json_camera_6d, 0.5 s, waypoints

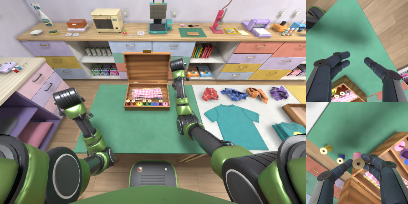R 188 -133 836, 0 57 82, -61 65 -45, 17, tips 0 -17 144, 12 18 146, -12 16 146. L -403 73 644, 0 57 82, -74 -55 38, 33, tips 0 26 145, 12 -25 146, -12 -24 146. Base. Head 0 55. Camera 1532, 0 -57 -82
{"right": {"position": [0.188, -0.133, 0.836], "rotation": [0.789, 0.506, -0.348, -0.614, 0.649, -0.449], "gripper": 0.017, "thumb": [0.000, -0.017, 0.144], "index": [0.012, 0.018, 0.146], "middle": [-0.012, 0.016, 0.146]}, "left": {"position": [-0.403, 0.073, 0.644], "rotation": [-0.669, 0.611, -0.424, -0.743, -0.550, 0.381], "gripper": 0.033, "thumb": [0.000, 0.026, 0.145], "index": [0.012, -0.025, 0.146], "middle": [-0.012, -0.024, 0.146]}, "base": [0.000, 0.000, 0.000], "head": [-0.002, 0.961]}

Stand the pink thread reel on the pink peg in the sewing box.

{"right": {"position": [0.113, -0.050, 0.774], "rotation": [0.990, 0.111, -0.090, -0.143, 0.793, -0.593], "gripper": 0.002, "thumb": [0.000, -0.006, 0.140], "index": [0.012, 0.007, 0.142], "middle": [-0.012, 0.008, 0.143]}, "left": {"position": [-0.403, 0.073, 0.644], "rotation": [-0.669, 0.611, -0.424, -0.743, -0.550, 0.381], "gripper": 0.033, "thumb": [0.000, 0.026, 0.145], "index": [0.012, -0.025, 0.146], "middle": [-0.012, -0.024, 0.146]}, "base": [0.000, 0.000, 0.000], "head": [-0.002, 0.960]}
